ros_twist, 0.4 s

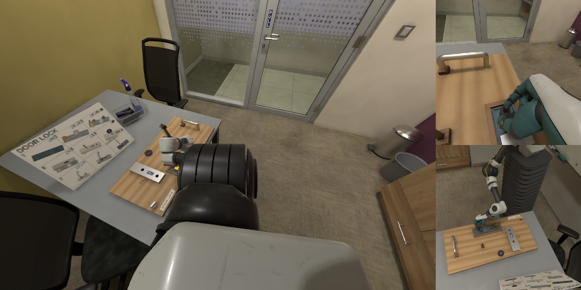R 271 -639 84, 30 -35 -89, -77 -63 -2, 7, tips 16 31 124, 16 60 125, 7 45 63, -10 43 55, -22 42 51. Base. Head -83 51. Camera -1 -82 796, 7 -63 -78, -99 -12 0

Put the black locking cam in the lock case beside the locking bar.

twist: {linear: {x: -0.018, y: 0.004, z: -0.036}, angular: {x: 0.00, y: -0.01, z: -0.66}}
gripper: {position: 0.000}
thumb: {thumb_x: 0.000, thumb_y: 0.000, thumb_z: 0.000}
index: {index_x: 0.000, index_y: 0.000, index_z: 0.000}
middle: {middle_x: 0.000, middle_y: 0.000, middle_z: 0.000}
ring: {ring_x: 0.000, ring_y: 0.000, ring_z: 0.000}
little: {little_x: 0.000, little_y: 0.000, little_z: 0.000}
cmd_vel: {linear: {x: 0.000, y: 0.000}, angular: {z: 0.000}}
head: {pan: 0.00, tilt: 0.00}
